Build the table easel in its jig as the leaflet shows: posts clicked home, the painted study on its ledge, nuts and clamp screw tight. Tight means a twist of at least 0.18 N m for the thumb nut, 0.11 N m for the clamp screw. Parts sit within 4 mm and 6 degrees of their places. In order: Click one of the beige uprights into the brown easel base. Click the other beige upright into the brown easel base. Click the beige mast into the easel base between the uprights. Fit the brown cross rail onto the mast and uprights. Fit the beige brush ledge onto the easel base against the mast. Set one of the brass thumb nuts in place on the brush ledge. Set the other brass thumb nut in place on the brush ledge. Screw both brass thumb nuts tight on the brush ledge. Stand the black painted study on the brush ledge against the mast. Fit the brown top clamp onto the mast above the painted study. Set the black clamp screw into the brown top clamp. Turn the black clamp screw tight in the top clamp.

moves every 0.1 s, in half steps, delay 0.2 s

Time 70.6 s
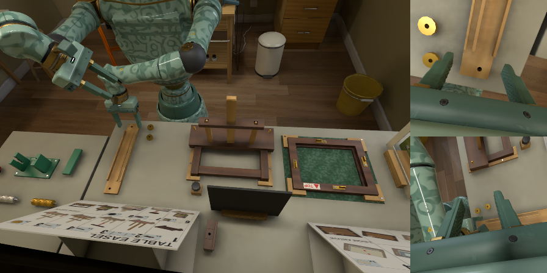C554 R424601367559580508488518402046e367598417 L406675391499597478400500508074e478606404

L500512498
hold
hold
hold
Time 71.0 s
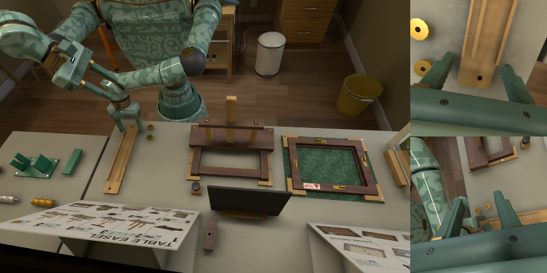C554 R424601367559580508488518402046e367598417 L406680390498597478400500508074e478611404

hold
hold
L500498502
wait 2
L500498500500500500460
L500498500500500500460
L500498502500500500460
L500498502500500500490
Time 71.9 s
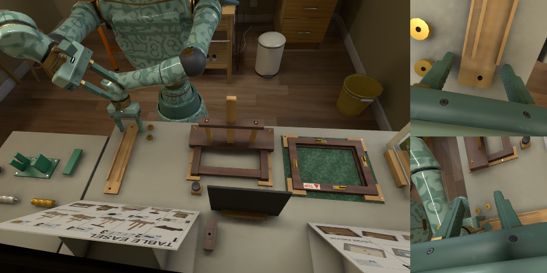C554 R424601367559580508488518402046e367598417 L407680390498597478400500508059e478611404

L500498502500500500490
L500498500500500500490
hold
hold
hold
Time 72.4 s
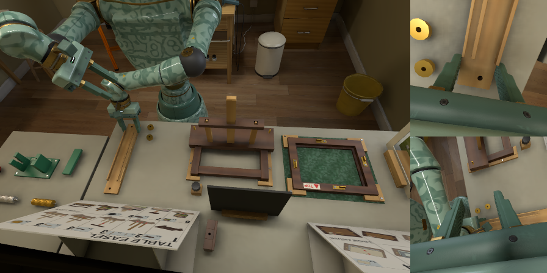C554 R424601367559580508488518402046e367598417 L407680390498597478400500508051e478611404

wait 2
L500490502
L501478504500502502500
L507458507501514504500
L517442513503530504500
L538436527505552505500
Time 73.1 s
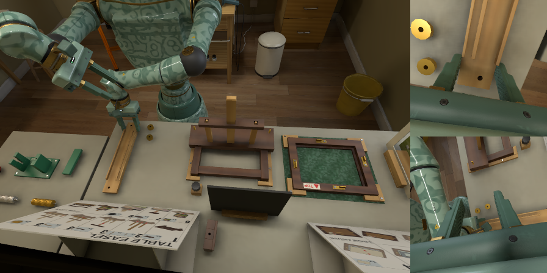C554 R424601367559580508488518402046e367598417 L407677391497598479400499510051e478610404

L557440540507570507500
L575450550505578507500
L584462554505578505500e611512513
L589470560505576503500e610516521
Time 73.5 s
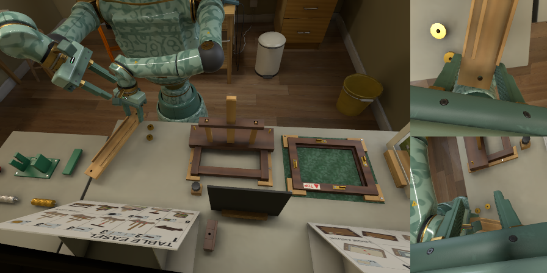C554 R424601367559580508488518402046e367598417 L415665397485598486413494549051e493605403

L594476561504576501500
L598482564505578503500
L603484565505578503500
L602486561507574505500
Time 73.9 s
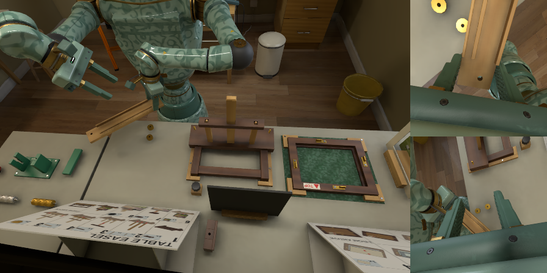C554 R424601367559580508488518402046e367597417 L434659409478598500453489587051e515608407

L591488555509566504500
L566492542507550503500
L542494528504532501500
L521498514
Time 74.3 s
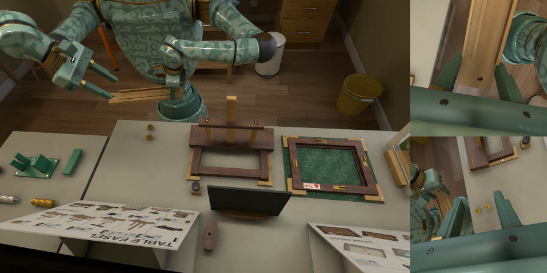C554 R424601367559580508488518402046e367597417 L454656421479596516502484599051e535610416

L507498505502504502500
L500500502
hold
B500501500
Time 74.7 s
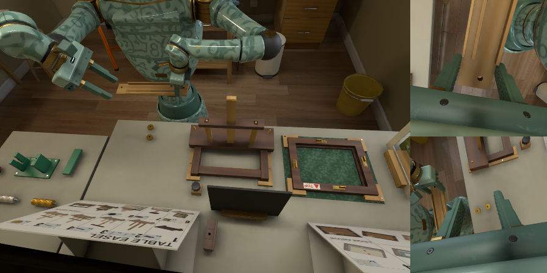C554 R424601367559580508488518402046e367597417 L458656423480596519512483598051e540610420

B500508500
B500520500
B500534499
B500543499
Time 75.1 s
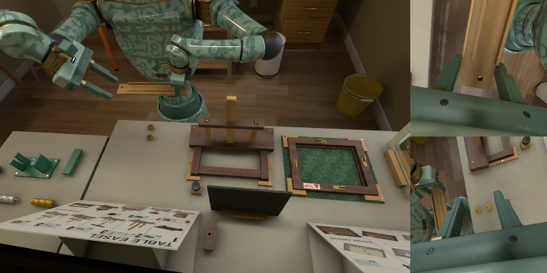C554 R425601367559580508488518402046e368597417 L459656423481596520512483598051e541610419

B500546499
B500541500
B499532500
B499519500
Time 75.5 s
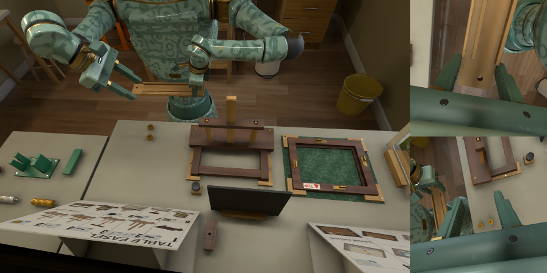C554 R445601365559580508488518402046e388597415 L479656420480596520512483598051e561610417

hold
hold
hold
hold
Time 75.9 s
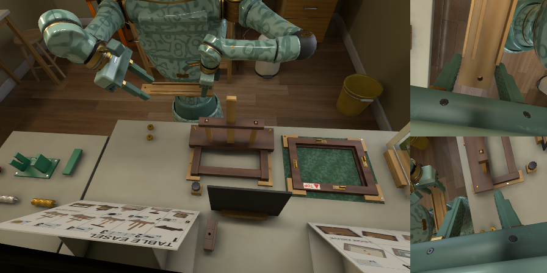C554 R450601364559580508488518402046e393597415 L484656420480596520512483598051e566610417

hold
hold
L498498500500500502500
hold
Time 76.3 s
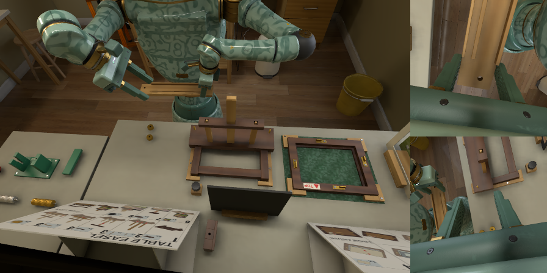C554 R450601364559580508488518402046e392597415 L483656420480596520512483598051e566610416

hold
hold
R504506509496502501500 L510498490
R510518518493506504500 L525498474500498500500
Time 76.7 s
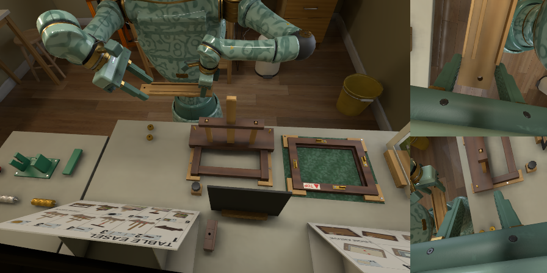C554 R450601364559580508488518402046e392597415 L483656420480596520512482598051e566610417

R518534529485514505500 L548498454500496500500
R525546542479518508500 L567498438500494500500
R529554551475520507500 L578494431500494502500
R531556553473522507500 L584492432498494500500
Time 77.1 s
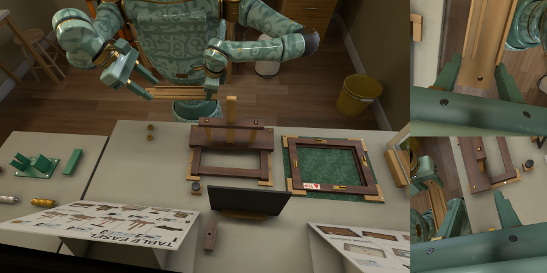C554 R452606368557582497481510402046e389604415 L490656413480596520511482598051e570610420

R529558551473522507500 L589488435496494501500
R526556550473520505500 L595484434494494501500
R527556552472520504500 L599482435494496501500
R527556552472520504500e506560519 L600480437494498501500
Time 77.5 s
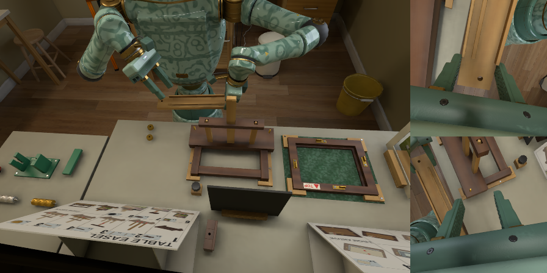C554 R458619379549583472465489407046e384620418 L508654399478596518507483598051e578608429

R525556552474520503500e512556520 L596482438494500501500
R524550548476518501500 L587488436
R518538537482512500500 L572500431500504500500
R511524524488508500500 L553510428504508499500
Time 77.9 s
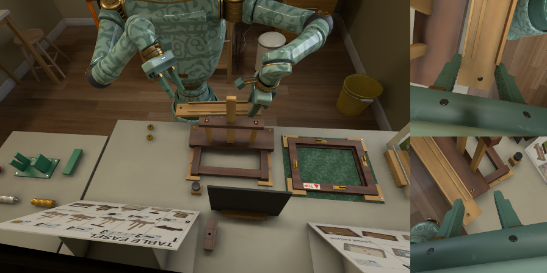C554 R464632390540575447452469418046e385635423 L531651384477596515506487599051e584606436

L529514439505510497500
R501502504 L510514459504508497500
L500508482
hold
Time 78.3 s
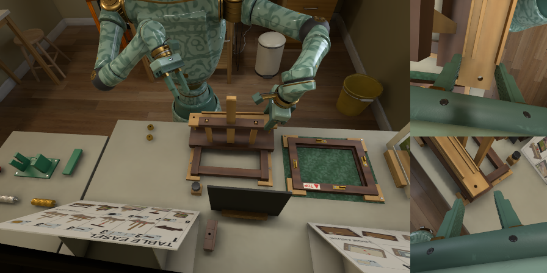C554 R466635393538572442449464422046e386637424 L539653373479596519511483598051e579607430

hold
L498498500
hold
hold
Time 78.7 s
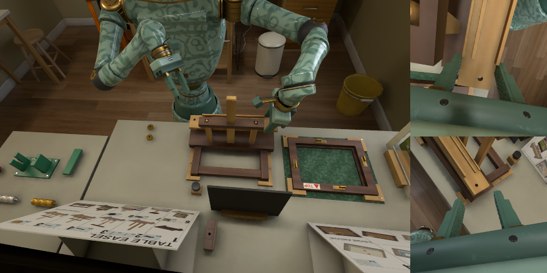C554 R466635393538572442449464422046e386637424 L539654372480596519512483598051e577607428

L498498500
hold
L498498500
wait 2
L497508495501498504500
L496520491501496506500
L496524493499496506500
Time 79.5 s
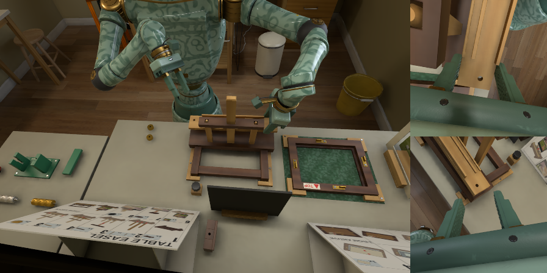C554 R466635393538572442449464422046e386637424 L538654371480596519512483598051e577607427

L497520496
hold
hold
L500498500
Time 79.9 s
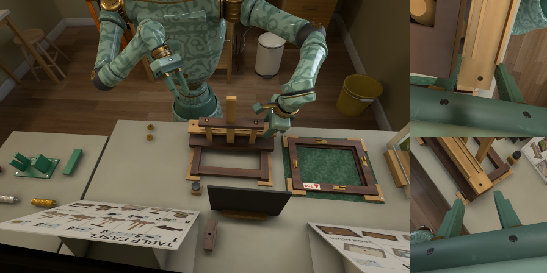C554 R466635393538572442449464422046e386637424 L538659370477595519510483598051e576610427

hold
hold
L500502502500498502500
L501504504
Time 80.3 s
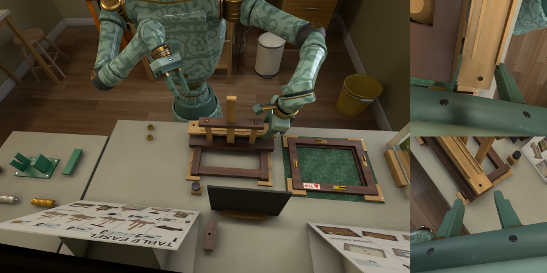C554 R466635393538572442449464422046e386637424 L538659369477595518510484598051e576610427

L501506504
L501508504
L500510502500500498500
L500510502
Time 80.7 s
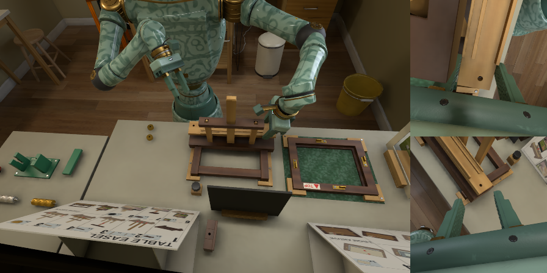C554 R466635393538572442449464422046e386637424 L538661370475595518510483598051e577611427

L500510502
L499510504
L499510504
L501510504
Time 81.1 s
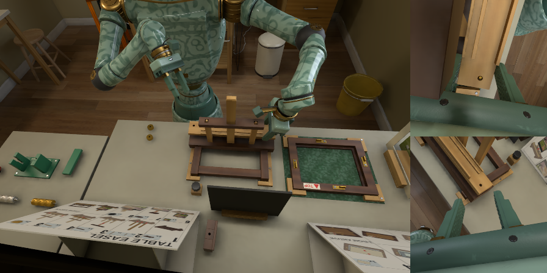C554 R466635393538572442449464422046e386637424 L538663370476595518510484598051e577612428

L500510502
L500510502
L500510502
L500498500500500500500
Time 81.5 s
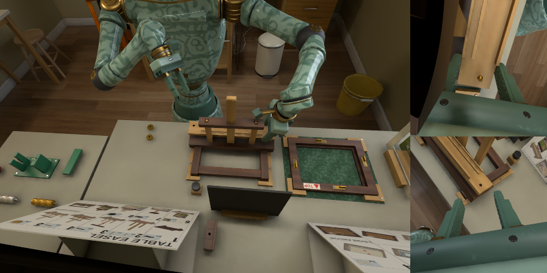C554 R466635393538572442449464422046e386637424 L538665371476595518509483598051e577613428

hold
hold
hold
hold
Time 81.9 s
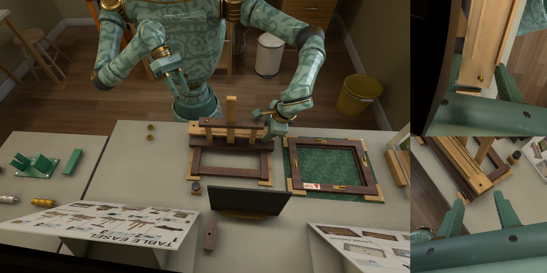C554 R466635393538572442449464422046e386637424 L538665370476595519510483598051e577613428

L500498502
hold
L500490500500500498500
L500480498
L497472496
L499468496500500502500
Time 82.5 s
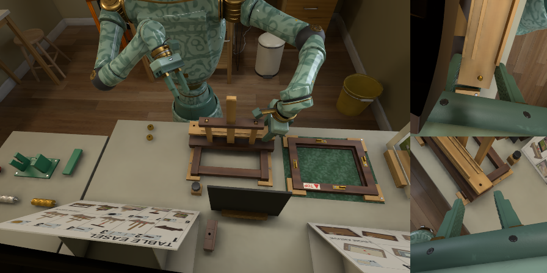C554 R466635393538572442449464422046e386637424 L538664370477596518509483598051e577612428

L499468496
L499470496
L498482498
hold
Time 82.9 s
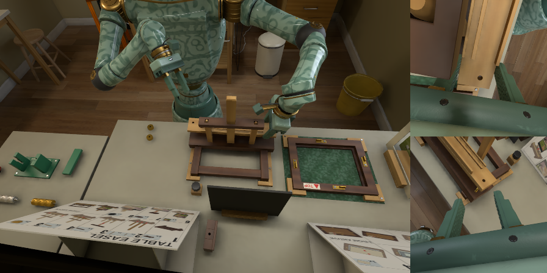C554 R466635393538572442449464422046e386637424 L538658369477595518509483598051e577610427

L500498502
hold
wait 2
L498502502499502494500
L498506502500504488500
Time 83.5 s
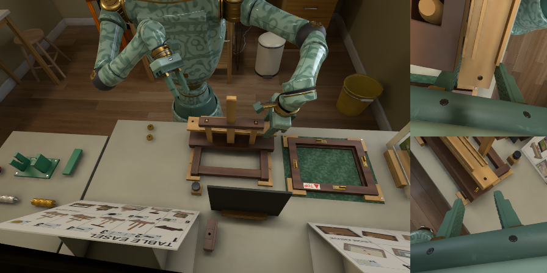C554 R466635393538572442449464422046e386637424 L538657369477595518509483598051e576609426

L498508502500502490500
L500508502499500496500
L501504504
hold
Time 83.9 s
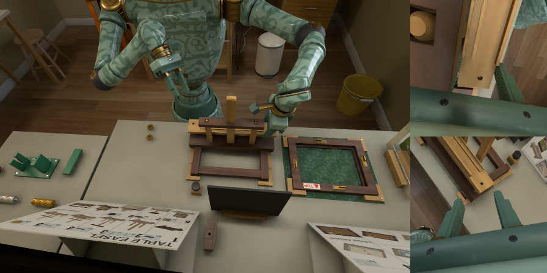C554 R465635393538572442449464422046e386637424 L538658369483597518510483598051e575609426

hold
hold
L498500500500502500500
L498502500
L498506502
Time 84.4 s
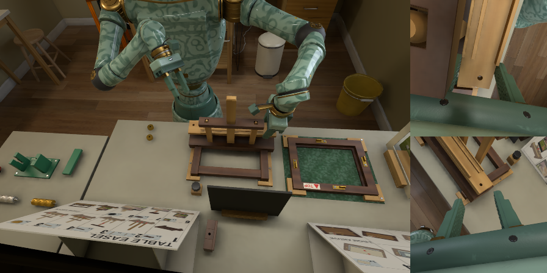C554 R466635393538572442449464422046e386637424 L538659370484597518509483598051e576609426

L500508502
L501508504
L500508502
L498508502
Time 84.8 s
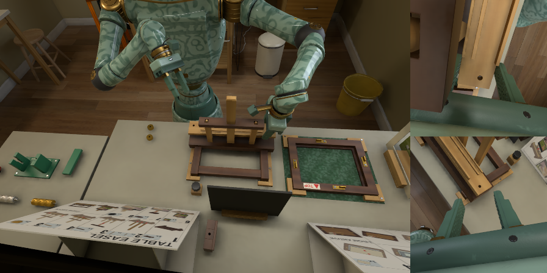C554 R466635393538572442449464422046e386637424 L538661370484597518510483598051e576610426

L498508502
L501508504
L501508504
L501508504
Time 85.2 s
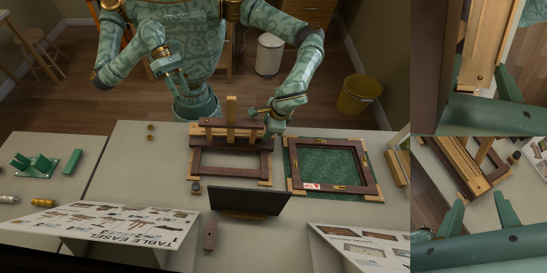C554 R466635393538572442449464422046e386637424 L538663370484597518510483598051e576611426

L498510502
L498510502
L499508504
L501508504
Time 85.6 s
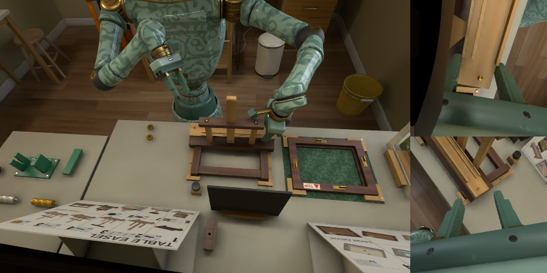C554 R466635393538572442449464422046e386637424 L538665370484597518510483598051e576612427

L501508504500500498500
L500498502500500500500
hold
L500498500
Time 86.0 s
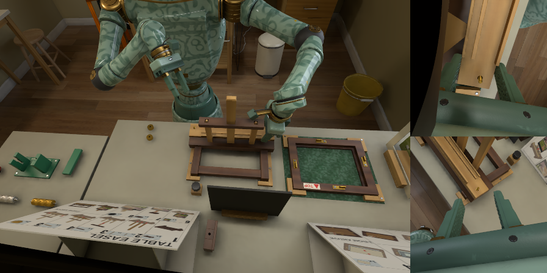C554 R465635393538572442449464422046e386637424 L538666371484597518510483598051e576613427

hold
hold
hold
L500498502500500498515
hold
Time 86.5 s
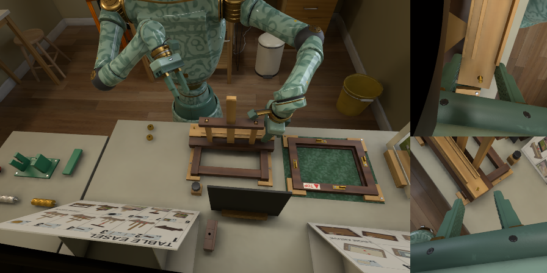C554 R466635393538572442449464422046e386637424 L538666371484597518510483598051e576613427

hold
L500500500
hold
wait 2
R484510501509506502497 L502488500
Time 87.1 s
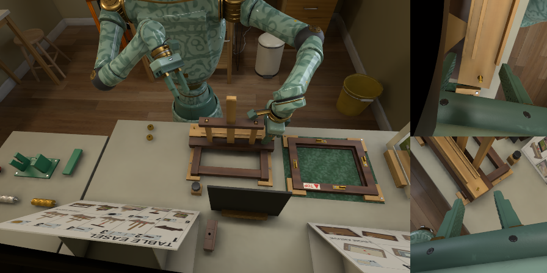C554 R466635393538572442449464422046e386637424 L538666371484597518510483598066e576613427

R465526499521514504497 L504476497
R438546498538528507500 L504458499
R416564498553540512500 L503444505498502500500
R398574498562550516500 L500434520492506502500
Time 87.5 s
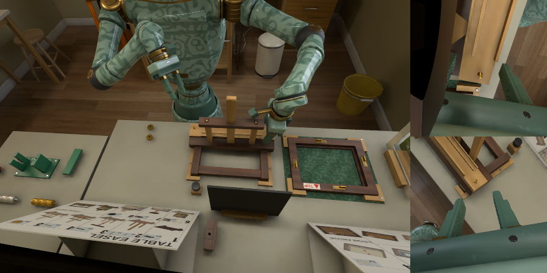C554 R461639393533578447444471422043e384636424 L539663370484597518510483598066e576612427

R392576501565554518500 L493434538489508504500
R397570504563552520500 L478436551487510505500
R409560504557548521500 L462440556487514505500
R431544502542536518500e482478500 L447444551487518505500
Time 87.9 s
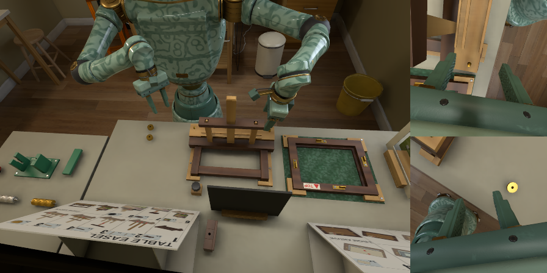C554 R440654393510597479420495440043e372628424 L538650375483598513514490598066e580607430

R456528503527524513500 L434450546489520504500
R478514502513510505500 L422460536490520502500
L411468526490522500500
R500500502500500500500 L405482517491522498500
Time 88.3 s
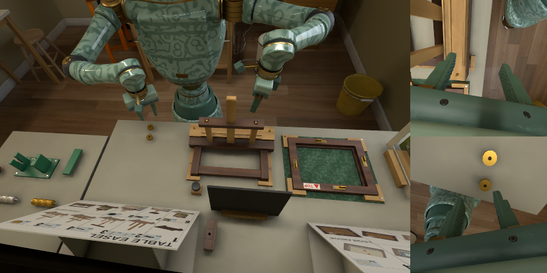C554 R427662393498600506408500460043e367623424 L526639385482598505526500596066e583603435

L405490507493520497500
L406502498495518497500
R500498500 L406508490495518497500
L407518484497518496500
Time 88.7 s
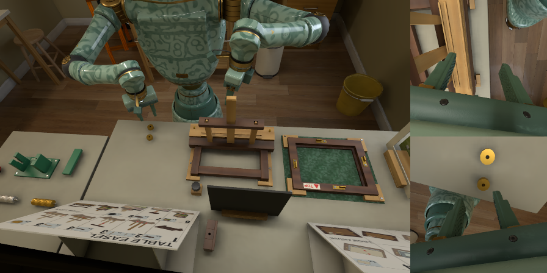C554 R427663393497600506408500460043e367622424 L507636388485599502541505591066e576601425

L410524479497516495500
L415530474499514494500
L419534471501514494500
L426538468501512494500
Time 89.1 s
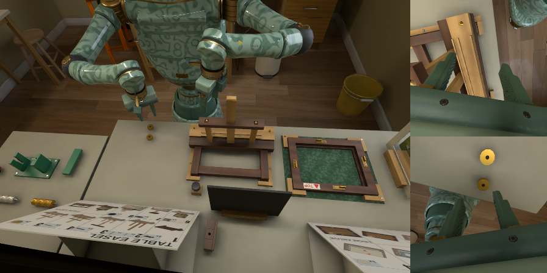C554 R427662393497600506408500460043e367622424 L488640384489599502552504586066e561602412

L432540467501510494500
L450534473
L470522482500504498500
L488510490
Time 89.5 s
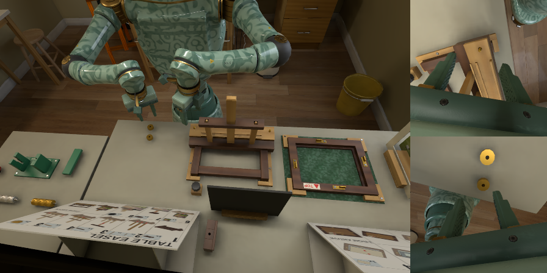C554 R427662393497600506408500460043e367622424 L473648377494600504559500581066e543605404

hold
hold
hold
L500500502
R498502502
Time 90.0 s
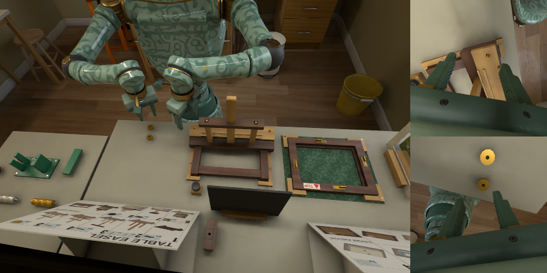C554 R427662393498600506408500460043e367622424 L470650375494600504559500580066e538607403

R496512503
R492526502
R488546502
R488558502
R491562504500500502500
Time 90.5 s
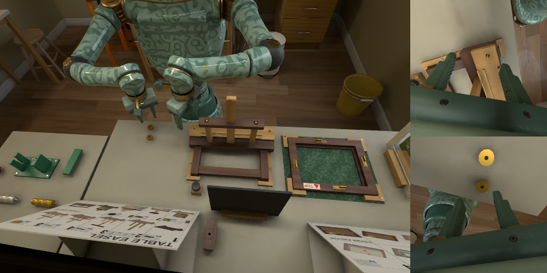C554 R426666393498600506408500460043e366624425 L470650375494600504559500580066e538607403

R495554505
R499540504
R500526502
R500512502
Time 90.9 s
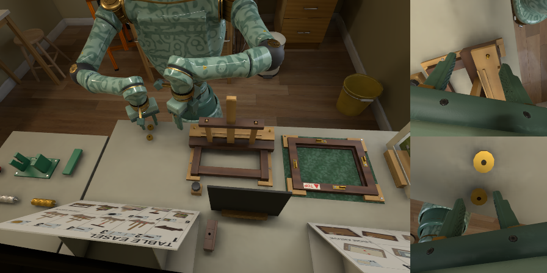C554 R424679394497600507408500460043e366633428 L470650375494600504559500580066e538607403

R500504502
hold
hold
R500498500500500500460
R500498500500500500460
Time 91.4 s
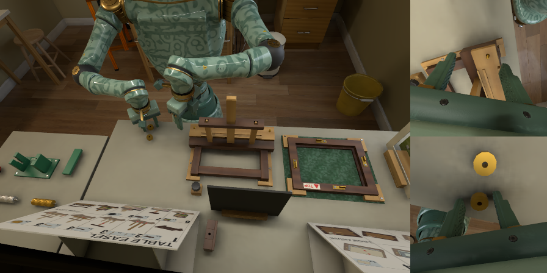C554 R424681394496600507408499460043e367636430 L470650375494600504559500580066e538607403

R500498502500500500468
hold
hold
hold
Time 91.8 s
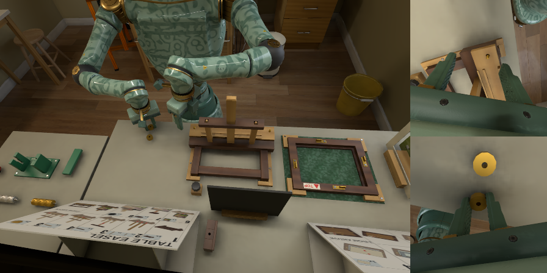C554 R424681394497600507408500460023e367636429 L470650375494600504559500580066e538607403

R500490500 L500474500500500500477
R500478500500504500500 L500448500
R501460504500518500500 L500436502
R504448509500538500500 L501444504
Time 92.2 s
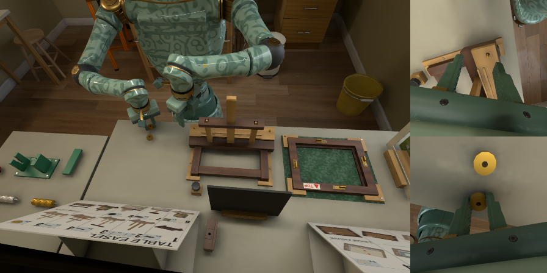C554 R424680394497600507408500460023e366636429 L470647375494600504559500580043e538606403

R507444517502562502500e489446484 L500466502
R511446524503580504500e491440484
R514450530503590504500e489436486 L500498500
R515452534503592504500e491434487
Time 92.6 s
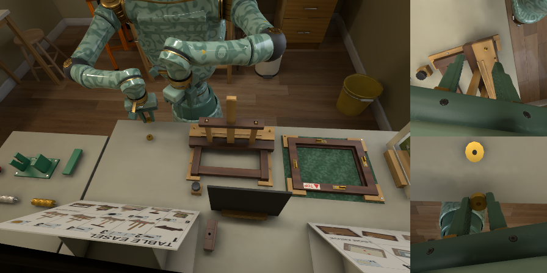C554 R425670397498600508400499493023e364627427 L470638375494600504559500580043e538598402

R516456540505592505500e492436491 L500498502
R516458542505594505500e493438493
R519460543505596505500
R517462545505594505500
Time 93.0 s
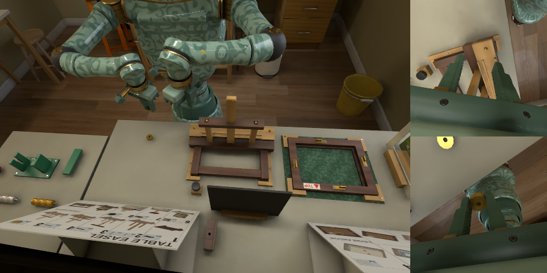C554 R429660404501599510417495555023e362614424 L470637375494600504559500580043e538598402

R517464545503592505500
R517466545504592507500
R518466547505594507500
R518468547507594505500
